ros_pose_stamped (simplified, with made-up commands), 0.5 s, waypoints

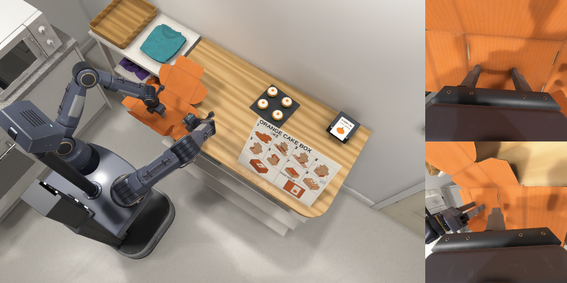R 519 -150 55, 8 72 -69, -8 -69 -72, 0. L 500 18 15, 10 0 -100, -4 -100 0, 68. Base. Camera -43 -704 1671, 31 21 -93, 55 -83 0
right_pose: {position: {x: 0.5191, y: -0.1499, z: 0.0550}, orientation: {x: -0.918, y: 0.054, z: -0.022, w: 0.393}}
right_gripper: {position: 0.0000}
left_pose: {position: {x: 0.5001, y: 0.0178, z: 0.0146}, orientation: {x: 0.999, y: -0.020, z: 0.048, w: 0.001}}
left_gripper: {position: 0.0680}
base: {forward: 0.0000, left: 0.0000, turn_left: 0.000}

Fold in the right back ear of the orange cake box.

right_pose: {position: {x: 0.6142, y: -0.2000, z: 0.0320}, orientation: {x: -0.899, y: -0.025, z: 0.011, w: 0.437}}
left_pose: {position: {x: 0.4991, y: 0.0178, z: 0.0098}, orientation: {x: 0.999, y: -0.019, z: 0.045, w: 0.001}}
left_gripper: {position: 0.0681}
base: {forward: -0.0001, left: 0.0000, turn_left: 0.000}
